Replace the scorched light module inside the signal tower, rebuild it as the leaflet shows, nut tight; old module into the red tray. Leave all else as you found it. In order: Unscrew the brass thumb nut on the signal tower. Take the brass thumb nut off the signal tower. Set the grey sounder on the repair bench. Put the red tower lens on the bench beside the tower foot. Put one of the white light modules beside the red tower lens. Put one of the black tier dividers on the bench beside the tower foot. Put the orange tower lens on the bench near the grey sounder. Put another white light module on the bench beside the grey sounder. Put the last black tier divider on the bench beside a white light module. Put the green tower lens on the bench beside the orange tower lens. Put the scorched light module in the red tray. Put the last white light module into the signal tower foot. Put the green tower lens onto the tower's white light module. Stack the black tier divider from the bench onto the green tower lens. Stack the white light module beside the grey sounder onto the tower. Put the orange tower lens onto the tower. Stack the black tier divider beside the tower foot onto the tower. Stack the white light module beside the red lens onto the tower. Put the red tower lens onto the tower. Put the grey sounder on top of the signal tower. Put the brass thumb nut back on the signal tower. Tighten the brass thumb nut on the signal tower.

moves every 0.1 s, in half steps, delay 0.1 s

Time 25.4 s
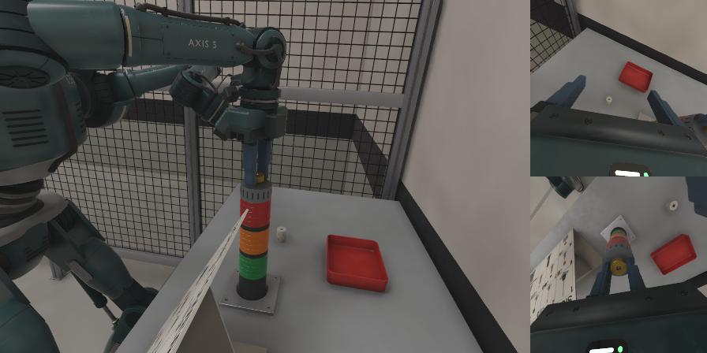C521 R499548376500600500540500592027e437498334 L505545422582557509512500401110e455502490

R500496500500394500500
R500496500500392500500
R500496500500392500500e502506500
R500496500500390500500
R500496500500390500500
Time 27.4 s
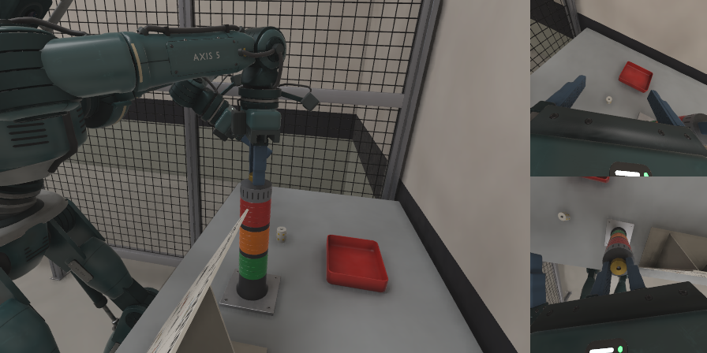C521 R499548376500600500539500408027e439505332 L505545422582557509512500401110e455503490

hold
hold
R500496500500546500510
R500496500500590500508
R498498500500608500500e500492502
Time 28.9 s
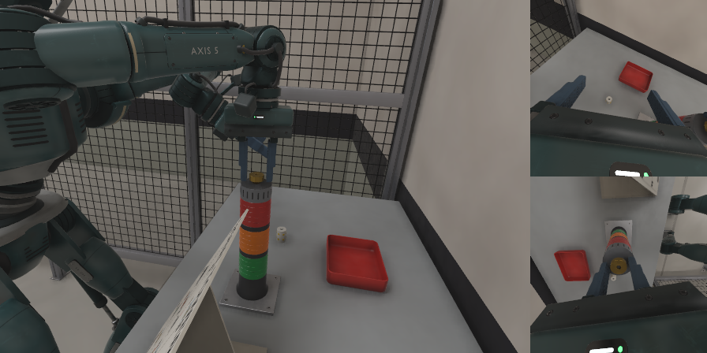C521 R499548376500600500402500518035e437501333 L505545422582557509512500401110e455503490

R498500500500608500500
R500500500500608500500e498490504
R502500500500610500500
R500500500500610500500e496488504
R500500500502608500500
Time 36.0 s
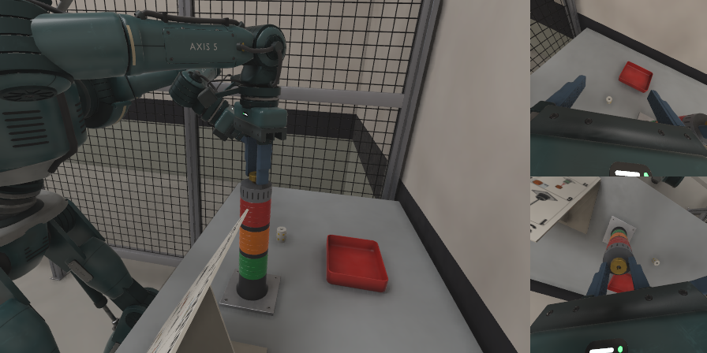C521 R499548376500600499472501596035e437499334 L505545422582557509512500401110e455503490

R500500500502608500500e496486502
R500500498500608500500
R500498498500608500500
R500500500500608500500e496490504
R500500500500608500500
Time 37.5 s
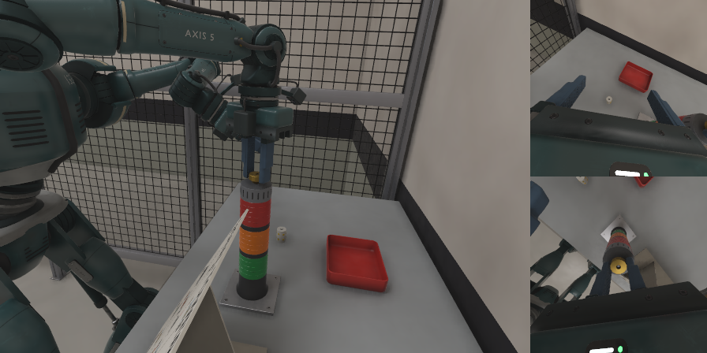C521 R499548376500600500587500451027e435492337 L505545422582557509512500401110e455503490

R500500500500392500500
R500500500500392500500e504512494
R500500500500392500500
R500500500500390500500
R500500500500392500500e502508496
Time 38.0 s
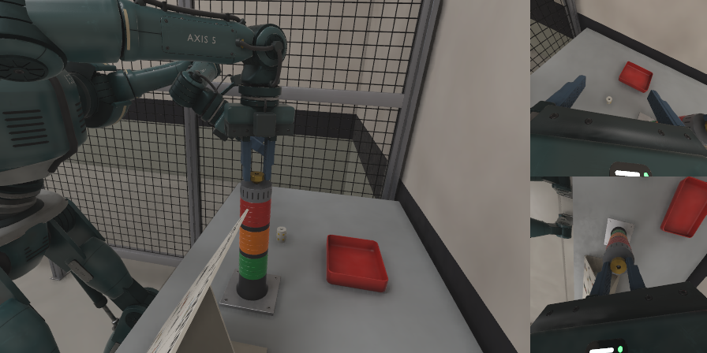C521 R499547376500600500588501547027e436496335 L505545422582557509512500401110e455503490

R500500500500392500500
R498500500500390500500
R498500500500392500500e502510494
R498500500500392500500
R498500500500392500500
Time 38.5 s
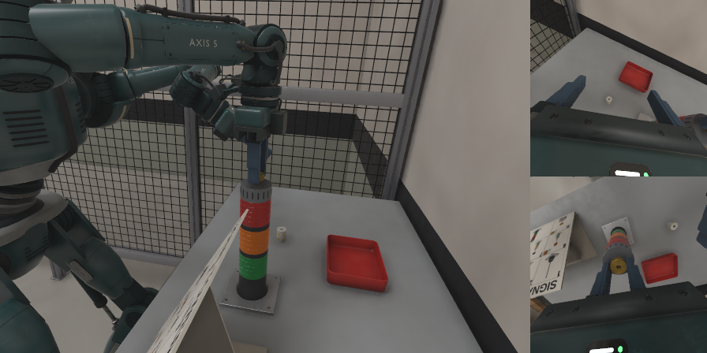C521 R499547376500600500509500600027e437498334 L505545422582557509512500401110e455503490

R498500500500390500500e502508496
R498500500500392500500
R498500498500392500500e502504498
R498500498500390500500
R498500498500392500500
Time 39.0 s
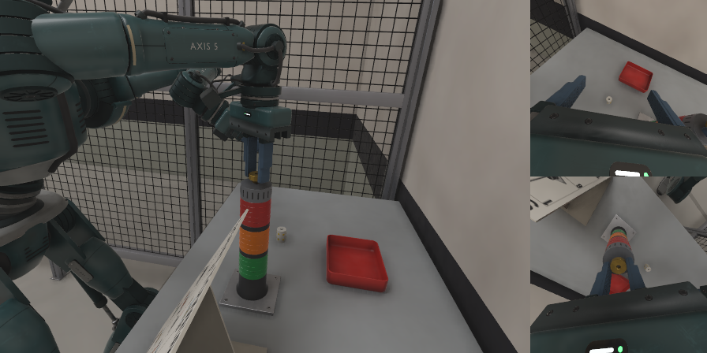C521 R499547376500600500421500561027e437500333 L505545422582557509512500401110e455503490

R498500498500392500500e502506498
R498500498500392500500
R498500498498392500500
R498500498498392500500e502506498
R498500498500392500500
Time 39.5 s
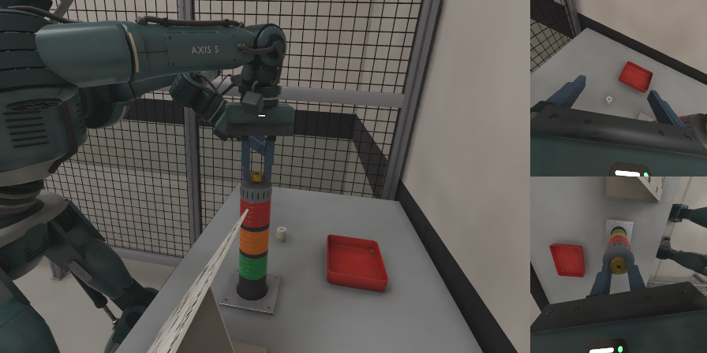C521 R499547376500600500406500467027e438503333 L505545422582557509512500401110e455503490

R500500498500392500500
R500500498500392500500e500504500
R500500498500392500500
R500500498500390500500
R500500500500392500500e500504498
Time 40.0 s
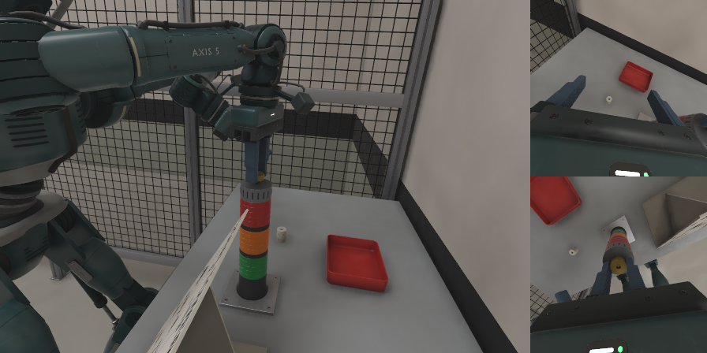C521 R499547376499600500476500403027e438505333 L505545422582557509512500401110e455503490

R500500500500392498500
R500500500500398500500
R500500500500434500500
hold
hold
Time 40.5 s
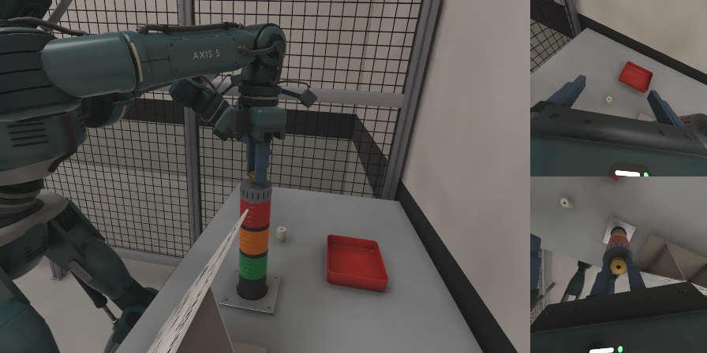C521 R499547376499600500543500410027e439506332 L505545422582557509512500401110e455502490

hold
R500500500500544500510e496490500
R500500500500588500508
R500500500500608500500
R500500500500608500500
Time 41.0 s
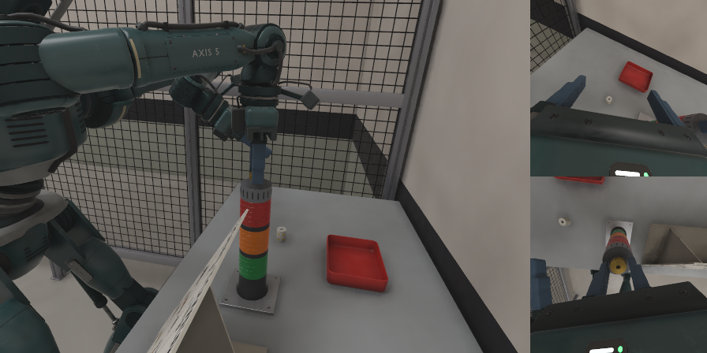C521 R499547376500600500494500400035e438505333 L505545422582557509512500401110e455503490

R500500500500608500500e498492500
R500500500500608500500
R500500500500608500500
R500500500500608500500e498492502
R500500500500608500500
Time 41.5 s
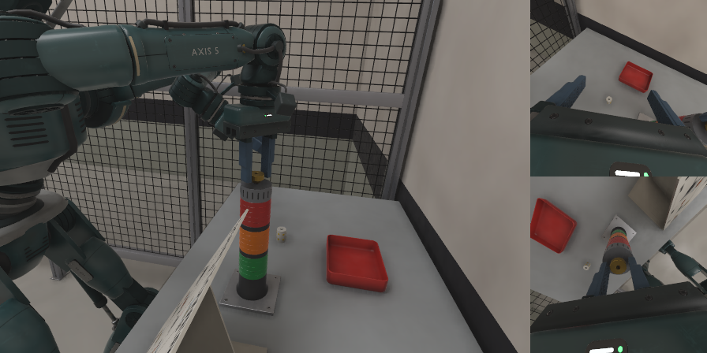C521 R499547376500600500413500451035e438503333 L505545422582557509512500401110e455503490

R500500500500608500500
R500500500500610500500e498490502
R500500500500610500500
R500498500500608500500
R500500500500608500500e496490502
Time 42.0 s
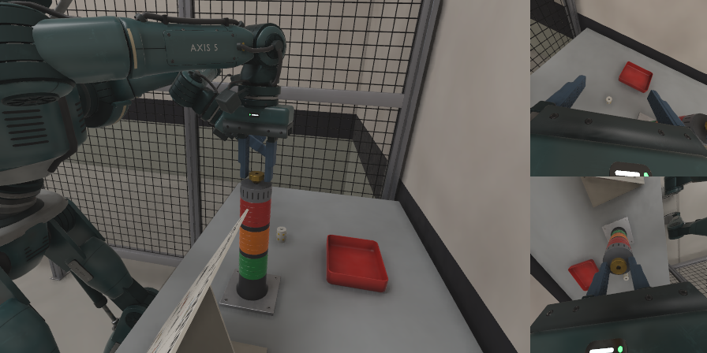C521 R499547376500600500411500546035e438501333 L505545422582557509512500401110e455502490

R500500498500610500500
R500500500500608500500
R500500500500608500500e494490502
R500500500500606500500
R500500500502608500500
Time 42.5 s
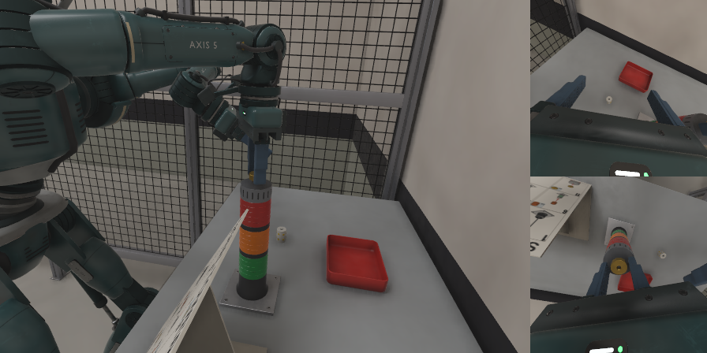C521 R499547376500600499491501600035e437498334 L505545422582557509512500401110e455503490

R500500500502610500500e496488502
R500500498500608500500
R500498500500608500500
R500500500500608500500e496490504
R500500500500610500500
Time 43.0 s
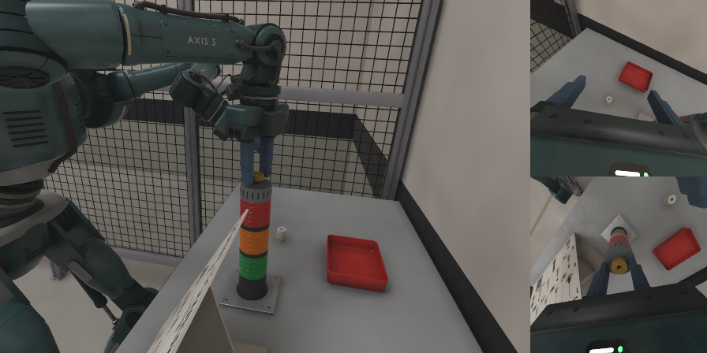C521 R499547376500600500579501561035e436496335 L505545422582557509512500401110e455503490

R500500500500608500500
R500500500500608500500e496486506
R500500500500608500500
R500500500500608500500
R500500498500608500500e494486508
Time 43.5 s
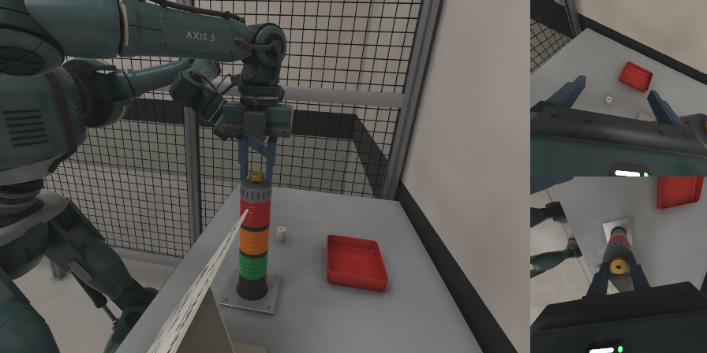C521 R499547376499600499594500467035e435493336 L505545422582557509512500401110e455502490

R500500498500594500465
R500498500500520500500
R500500502500440500500
R502500500500398500500e502510494
R500498500500390500500
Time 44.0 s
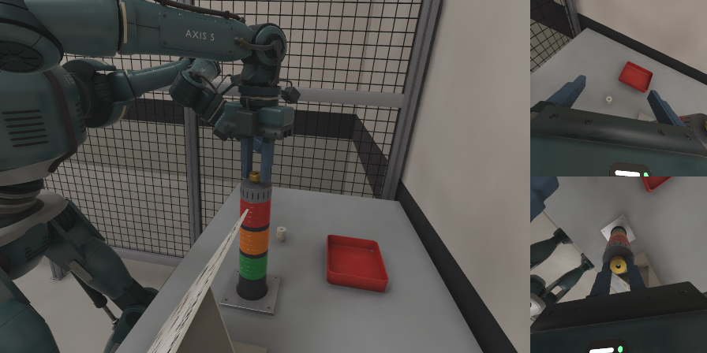C521 R499547376499600499595500469027e435493336 L505545422582557509512500401110e455503490

R500498502500392500500
R500498502502392500500e502510492
R498498502502392500500
R498498502500390500500
R498498502500390500500e502508496
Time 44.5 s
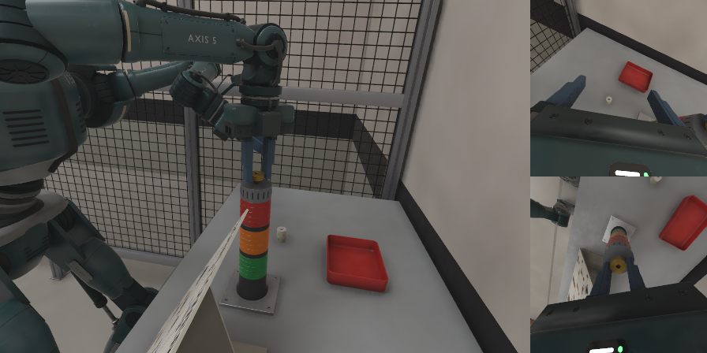C521 R499547376500600499577501563027e436496335 L505545422582557509512500401110e455502490

R496498502500390500500
R496498502500392500500
R496498500500392502500e502508498
R494498500500392502500
R494498500500390502500
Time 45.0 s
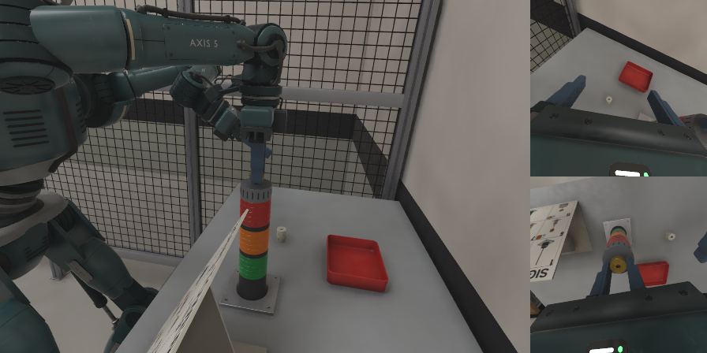C521 R499547376500600500489500599027e437498334 L505545422582557509512500401110e455503490

R494496498500390502500e502508496
R494496498500392502500
R496496498498392502500
R496496496498392500500e500504498
R496496496500390500500
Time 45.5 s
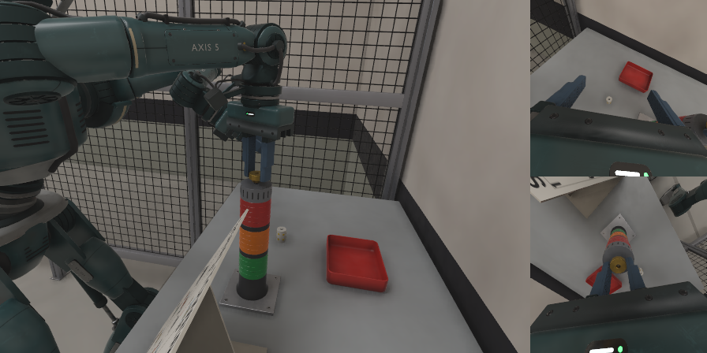C521 R499547376500600500410500544027e437501333 L505545422582557509512500401110e455503490

R496496496498392500500
R498496496498392500500e502502500
R498496496498392500500
R498496496498392500500
R500496496498392500500e500504500
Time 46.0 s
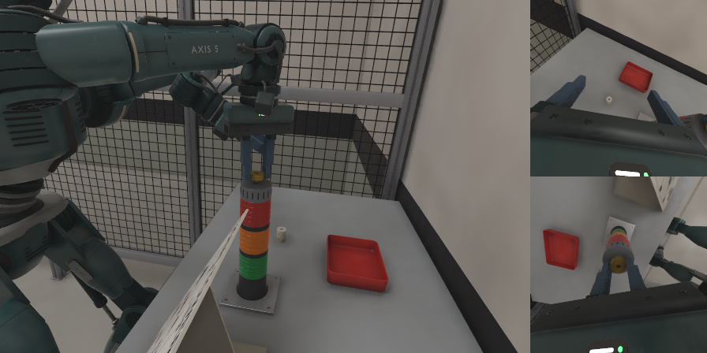C521 R499547376499600500414500448027e438503333 L505545422582557509512500401110e455502490

R500494496500392500500
R500496498500392500500
R502500498500392500500e500504500
R502500498500392498500
R502500498500392498500
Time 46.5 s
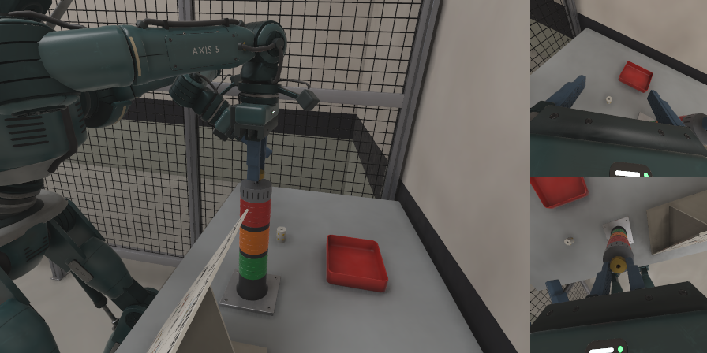C521 R499546376499600500497500400027e438504333 L505545422582557509512500401110e455503490

R502500500500400500500e498502500
R502500500500436500500
hold
R502498500500496498500
hold
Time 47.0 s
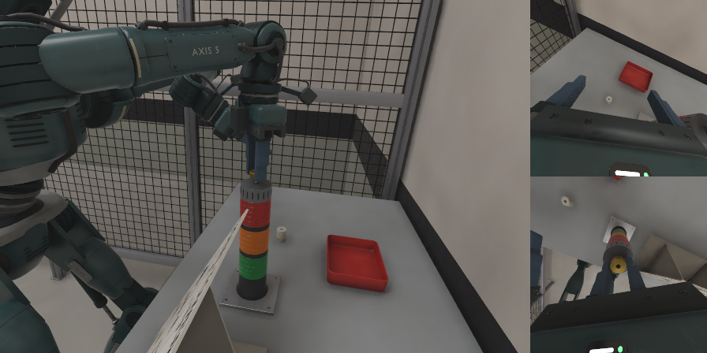C521 R499546376499600500544500410027e438505333 L505545422582557509512500401110e455503490

R502496500
R502478502
R500460498
R492450482500504500500
R479456462500506500500 L498500496500500500468
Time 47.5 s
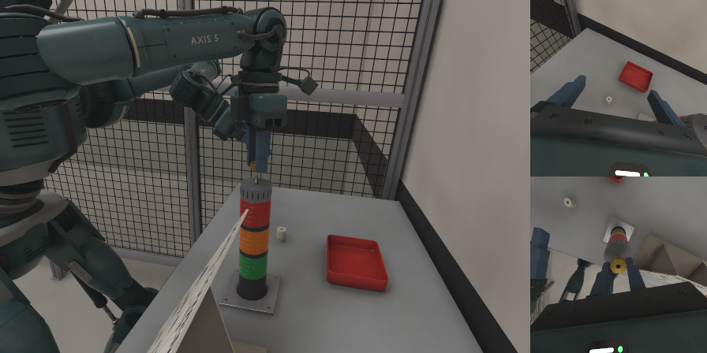C521 R498540374500600500543500410027e438502333 L505545422582557509512500401110e455503490

R463470433500510500500 L492502480500506502500
R449486413500514502500e462492401 L483504458500514502500
R446494403502516502500e454496397 L471506432500524500500
R446496401500514502500e448502403 L461508409500532500500
R446498401500514502500e443506411 L458510399500536500500
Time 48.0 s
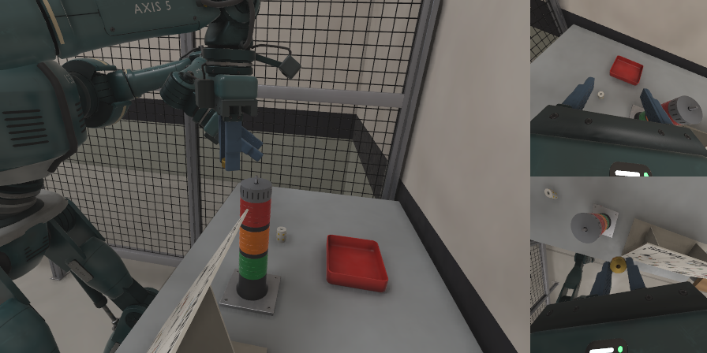C521 R486535352500600500533500406027e427500309 L499546408582558496495500400078e458502484

R446498403500514502500e439506419 L456510397500536500500
R446498403500516502500 L456510397498536500500
R447496407500514502500 L458510401498536500500
R459496425500510500500 L465508423500528502500
R473498448500508500500 L475504446500520500500
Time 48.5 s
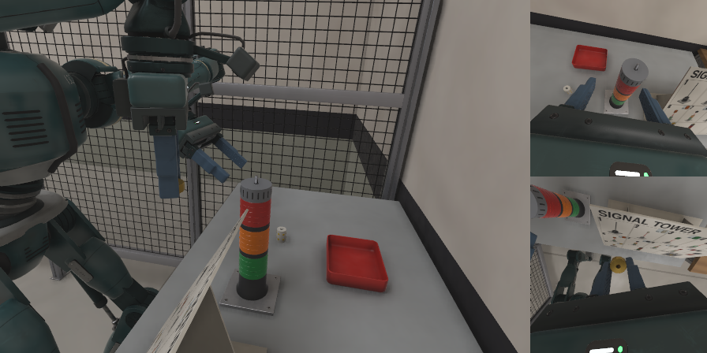C521 R473534328500600500521500402027e411503290 L488549383577558472465500406078e461503470

R486500474 L488502472
hold
hold
hold
hold
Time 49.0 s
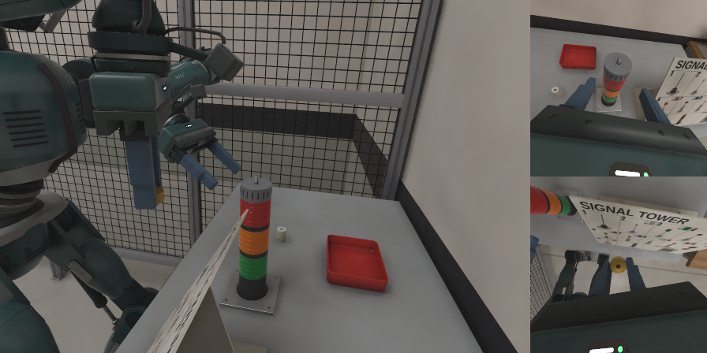C521 R471534324500600500519500402027e409503288 L486549379576557468461500408078e461504468

L518504496
L538510491500502500500
L554516485
L560518483
L556516485
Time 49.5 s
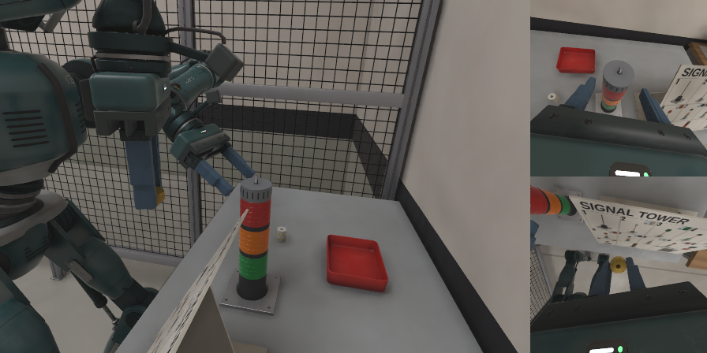C521 R471534324500600500519500402027e409503288 L497552376575558468461500408078e462507467

L544512489
L524506492
hold
hold
L498500500500500500467
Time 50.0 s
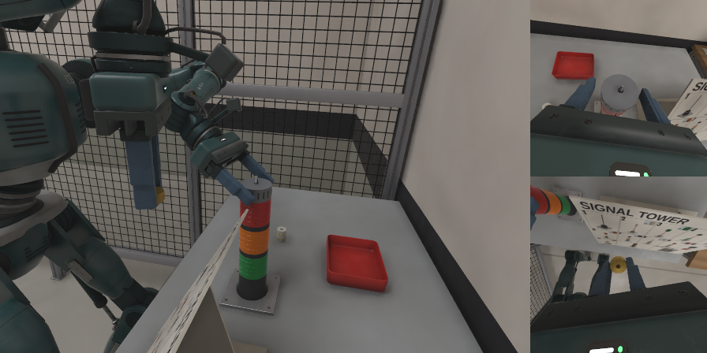C521 R471534324500600500519500402027e409503288 L503554374575557468460500408078e463509466

hold
L500500500
hold
hold
hold
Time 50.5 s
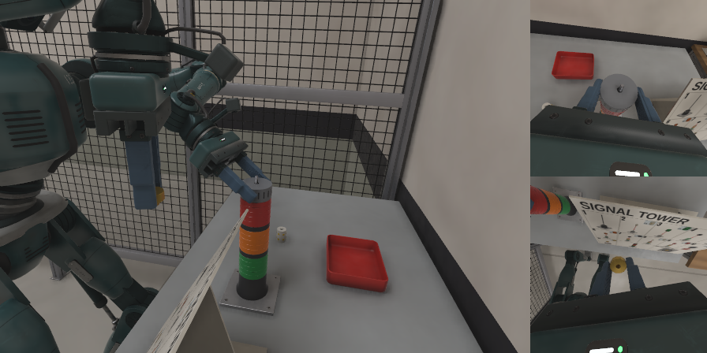C521 R471534324500600500519500402027e409503288 L503554374575557468460500408055e463509466

L500496502
L500480502
L502456502
R498498500 L502430502
L504414504e486450506
L514422514500498500500
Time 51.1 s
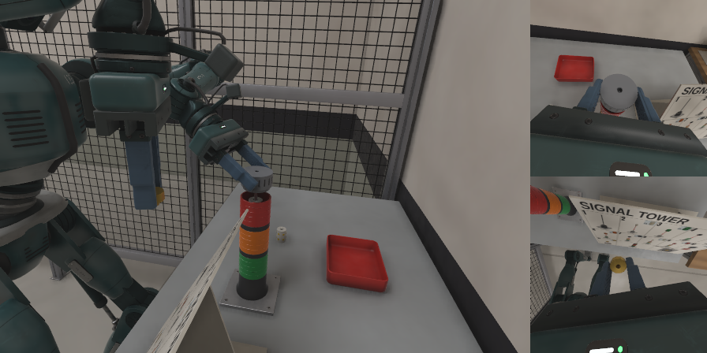C521 R471534324500600500519500402027e409503288 L503543374575558467460500408055e461502467

L526444530500494500500
L543474555500490500500
L561494575500488500500
L567514583500486500500
L565530583500486500500
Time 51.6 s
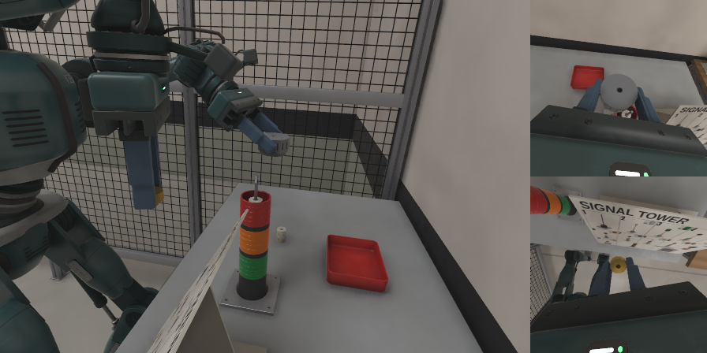C521 R471534324500600500519500402027e409503288 L513534388577558473467500405055e459500478

L561548579500486500500
L557558573500488500500
L551568567500490500500
L549572563500490500500
L549574563500490500500e498536524
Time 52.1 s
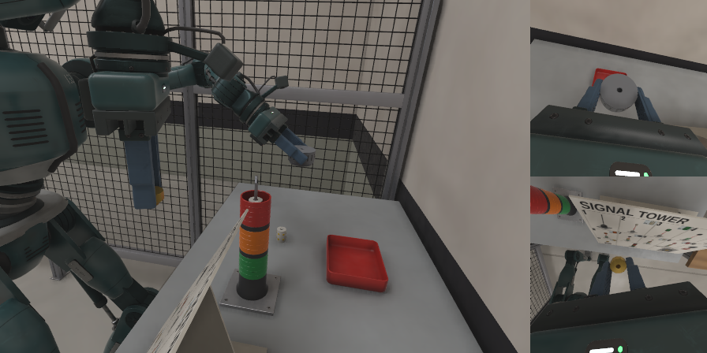C521 R471534324500600500519500402027e409503288 L529548407579558482478500402055e458510487

L549574563500490498500e498530518
L547576563500490498500e500538514
L547576563500490500500e500540512
L547574563500490500500
L547574565500490500500
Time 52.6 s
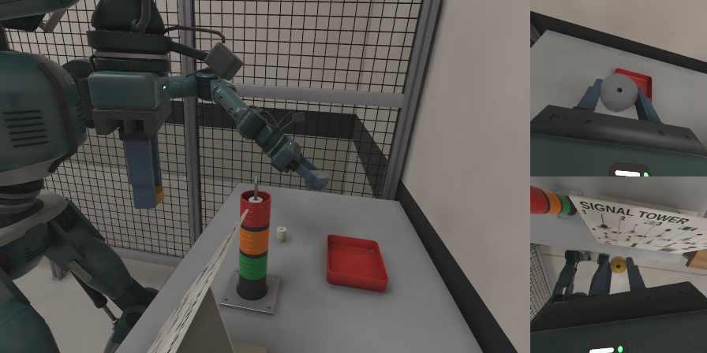C521 R471534324500600500519500402027e409503288 L542568424581558490487500401055e458520491

L547576565500490500500
L547576563500490500500
L543580557500490500500
L537584549500492500500
L524586530500494500500
